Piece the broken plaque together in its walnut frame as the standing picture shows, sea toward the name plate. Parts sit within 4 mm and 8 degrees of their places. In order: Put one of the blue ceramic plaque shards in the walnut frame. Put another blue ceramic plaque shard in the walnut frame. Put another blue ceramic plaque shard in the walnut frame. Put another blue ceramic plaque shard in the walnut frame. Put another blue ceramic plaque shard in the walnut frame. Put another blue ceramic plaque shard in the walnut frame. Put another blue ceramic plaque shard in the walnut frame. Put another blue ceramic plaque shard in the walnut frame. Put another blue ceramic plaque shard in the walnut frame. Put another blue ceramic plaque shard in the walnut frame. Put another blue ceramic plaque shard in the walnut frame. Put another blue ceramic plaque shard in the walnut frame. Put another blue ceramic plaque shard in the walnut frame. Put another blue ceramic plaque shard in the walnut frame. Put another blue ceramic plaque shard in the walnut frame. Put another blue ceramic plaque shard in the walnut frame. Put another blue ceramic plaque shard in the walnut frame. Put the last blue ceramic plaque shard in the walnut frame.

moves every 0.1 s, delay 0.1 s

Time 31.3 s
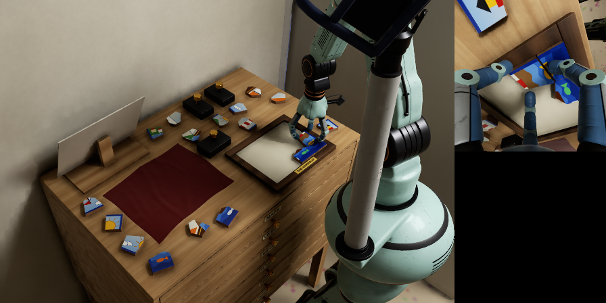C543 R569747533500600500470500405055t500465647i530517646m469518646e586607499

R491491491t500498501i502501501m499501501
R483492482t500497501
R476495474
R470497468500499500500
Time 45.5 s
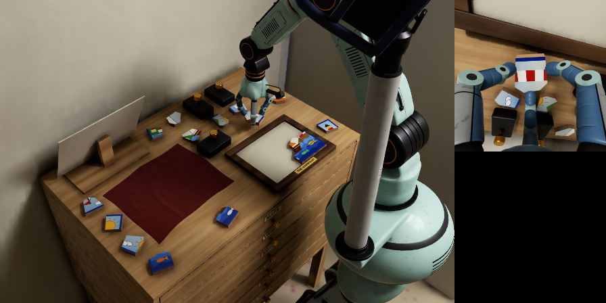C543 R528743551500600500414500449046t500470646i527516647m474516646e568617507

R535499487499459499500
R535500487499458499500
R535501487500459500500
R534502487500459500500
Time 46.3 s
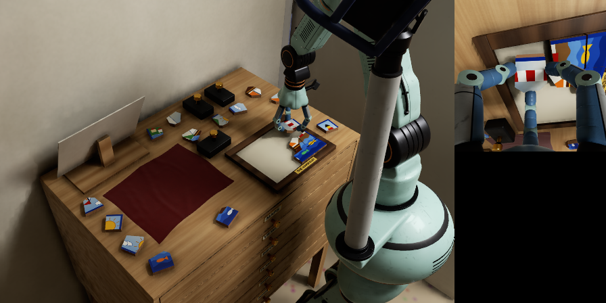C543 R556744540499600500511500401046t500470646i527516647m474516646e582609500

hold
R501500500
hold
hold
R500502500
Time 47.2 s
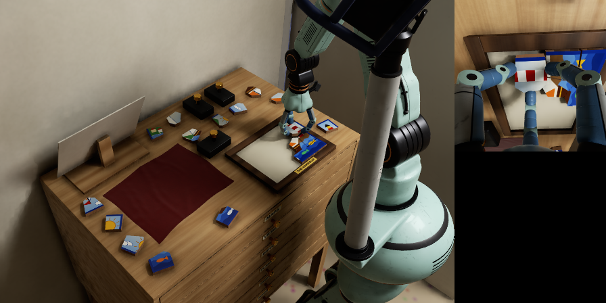C543 R559747540500600500519500402046t500470646i527516647m474516646e581609502

R502501497
hold
Rt500504499i495496498m505497499
Rt500501500i498498500m502499500
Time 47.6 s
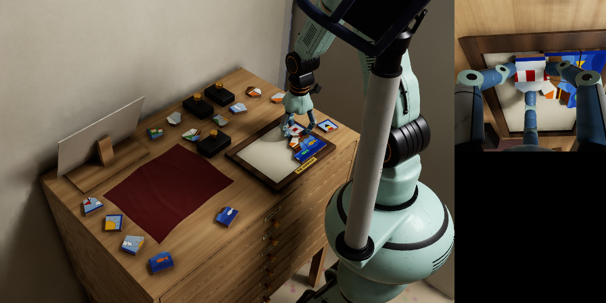C543 R559748539500600500519500402046t500470646i527516646m474516646e581610502

Rt500499500i501500500m499501500
Rt500497500i503502500m497502500
Rt500497500i503502500m497502500
Rt500497500
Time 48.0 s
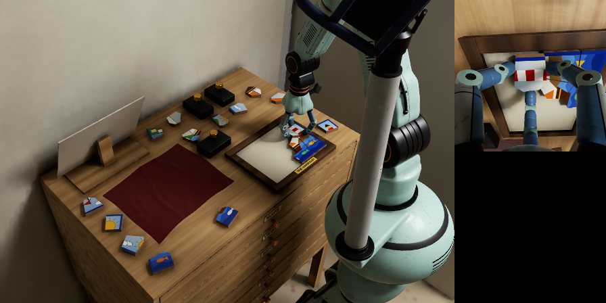C543 R559748539500600500519500402049t500468647i528517647m472517647e581610502

hold
Ri501500500m499500500
Rt500499500
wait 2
R500498500
R500496501
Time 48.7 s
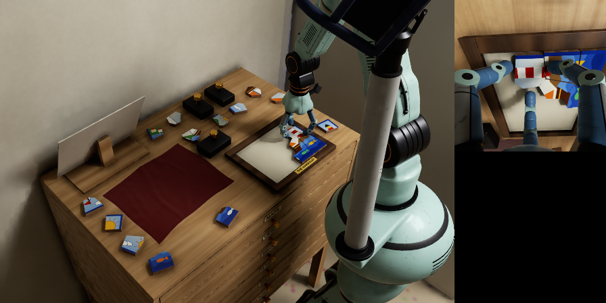C543 R559748539500600500519500402055t500464647i530518647m470518647e581610502

R499493507500505500500
R498492515500512500500
R496493528500524500500
R494495542500534500500
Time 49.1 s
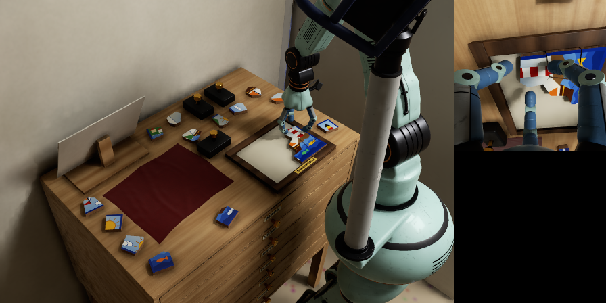C543 R559745542500600500511500401055t500464647i531518647m470518647e582609502

R493498551500542500500
R492500556500547500500
R492502558500548499500
R493503557501547499500
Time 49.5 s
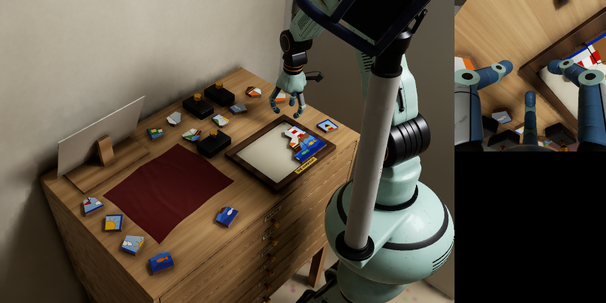C543 R556743563500600500452499413055t500464647i531518647m470518647e580615512

R494505550501542500500
R495506540501534500500
R496505526501522500500
R497504514501512500500
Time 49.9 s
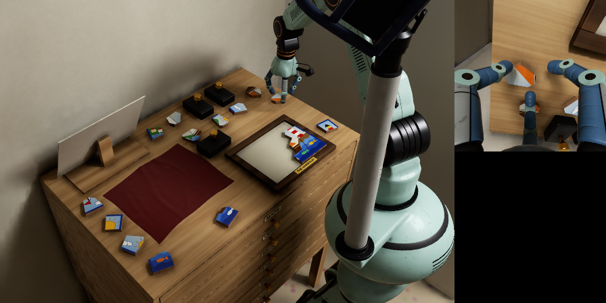C543 R553745585500600499409500458055t500464647i531518647m470518647e578626525

R499502505501505500500
hold
hold
hold
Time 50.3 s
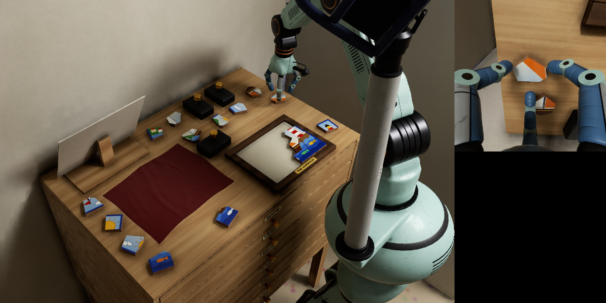C543 R552746588500600500405500468055t500464647i531518647m470518647e577628527

R500504501
R500508501
R500511501
R500511500
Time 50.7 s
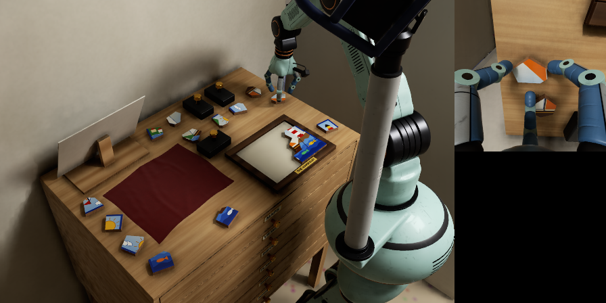C543 R553748589500600500405500468055t500464647i531518647m470518647e577629528

R500509500
R500506500
R500503500
hold
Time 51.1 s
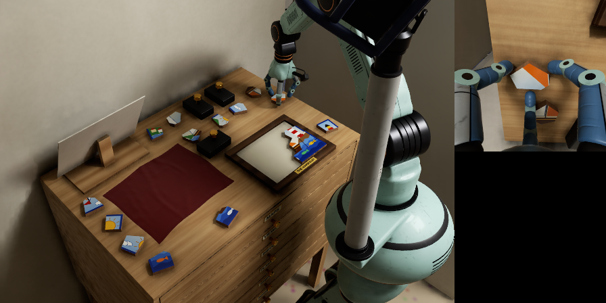C543 R552752589500600500405500468055t500464647i531518647m470518647e576631529

hold
Rt500513500i490494500m510494500
hold
Rt500513500i489494500m511494500
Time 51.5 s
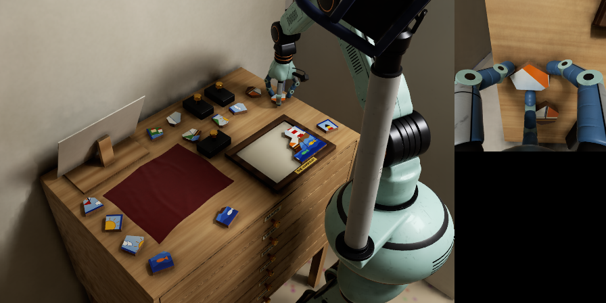C543 R552752589500600500405500468044t500471647i527515647m474515647e576631529

Rt500503499i498499499m502499499
Rt500505497i494497497m507496497
Rt500506497i492496496m509494496
Rm509494496
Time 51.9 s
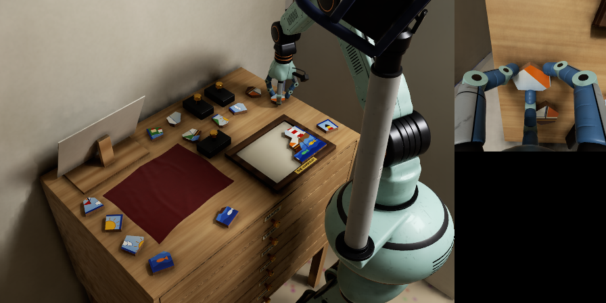C543 R553752589500600500405500468040t500474647i524514647m475515647e576631529

hold
hold
R500495500
R500489499
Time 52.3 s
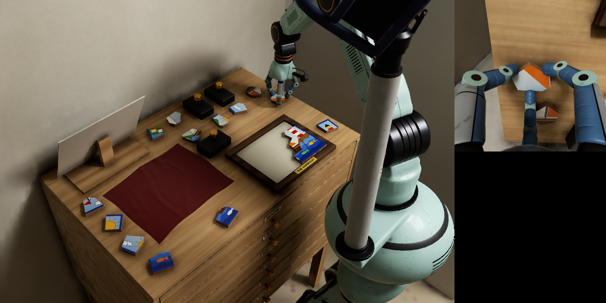C543 R552752589500600500405500468039t500474647i524513647m475514647e576631529

R500484494500501500500
R500481486500502500500
R499482473500503500500i492498498m508495497
R498487460500505500500
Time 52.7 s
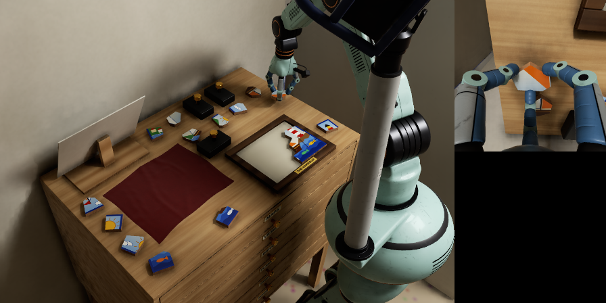C543 R552745584500600500405500470039t500474647i524513647m475514647e578626525

R498493451500506500500
R499497446499507500500
R499499444499507500500
R498500444499507500500
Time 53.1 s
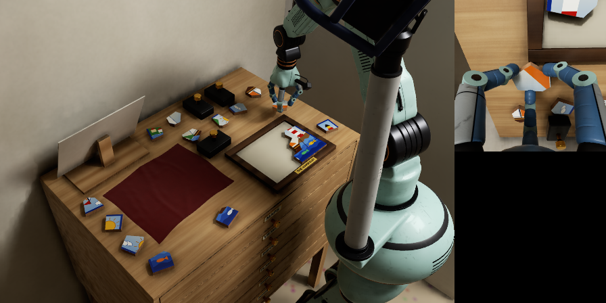C543 R552742562500600501402500479039t500474647i524514647m475515647e579616513

R498501444499507500500
R498502446499507500500
R498504453499506500500
R499505461499505500500
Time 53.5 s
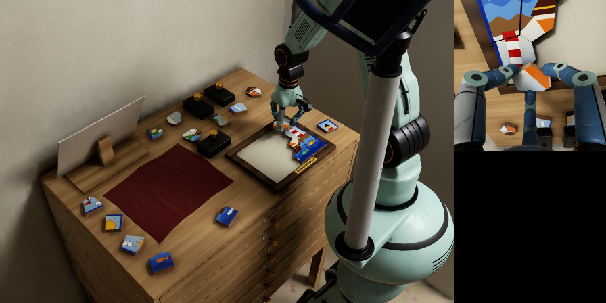C543 R551743539500600501401500489039t500474647i524514647m475515647e579609500

R499504475499504500500
R499503487
R500502495
hold
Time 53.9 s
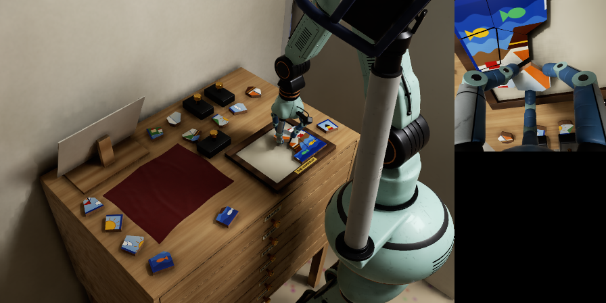C543 R550745529500600500400500494039t500474647i524514647m475515647e579608496

hold
hold
R499502500500499500500
R499504499
R499506499500499500500
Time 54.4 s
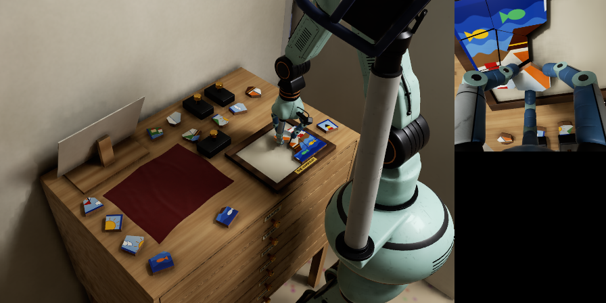C543 R550745529500600500400500494039t500474647i524514647m475515647e579608496

R500506500
R503504501
R505502501
hold
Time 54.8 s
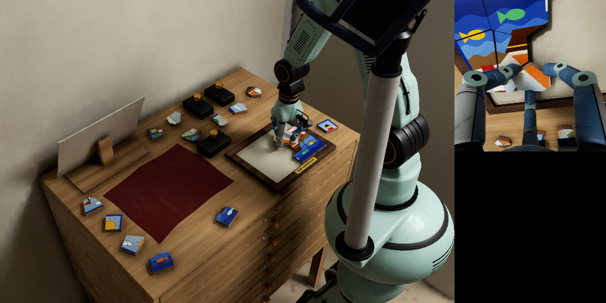C543 R551748529500600500400500493039t500474647i524514647m475515647e578609498

Rt500503499i495498498m507496498
Rt500501499i498499499m502499499
Rt500499500i501500500m499500500
Rt500497500i503501500m497501500
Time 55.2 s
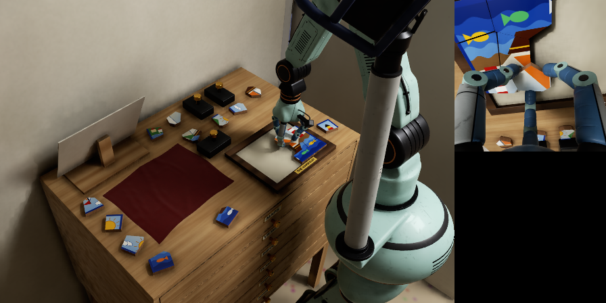C543 R551748529500600500400500493040t500475647i524515647m474515647e578609498

Rt500494500i504502500m496502500
Rt500492501i504502500
Rt500492501m500500499
Rt500494500
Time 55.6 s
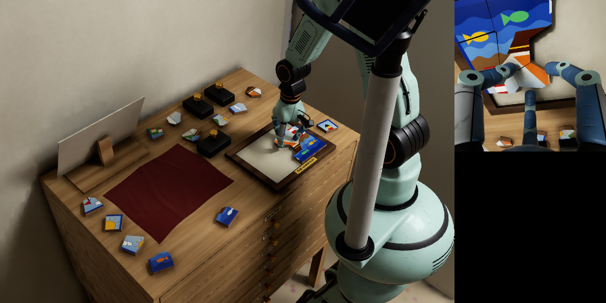C543 R551748529500600500400500493048t500470646i528516647m470517647e578609498

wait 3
Rt500501500
hold
R500499500t500497500i504502499m496502500
R500498500t500496500
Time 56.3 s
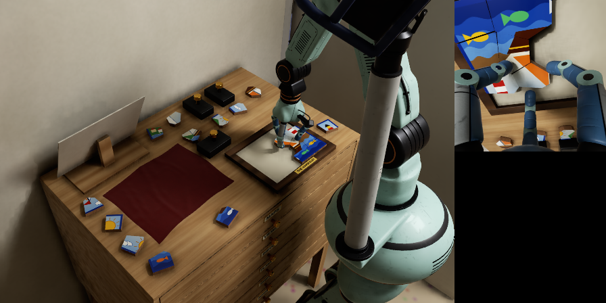C543 R551748529500600500400500493052t500465646i529517647m471516646e578609498

R499496501t500497500
R498493506500498500500t500500501i501501500
R496491514500496500500t500501500
R492492526500492500500
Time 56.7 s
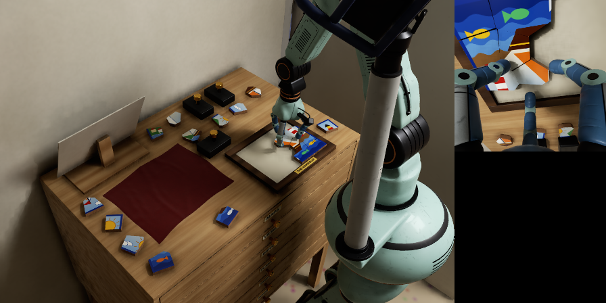C543 R551746530500600500400500492060t500461647i532519646m468518646e579608497

R487495538500489500500
R484498547500487500500
R483499552500485500500
R483500553501484500500
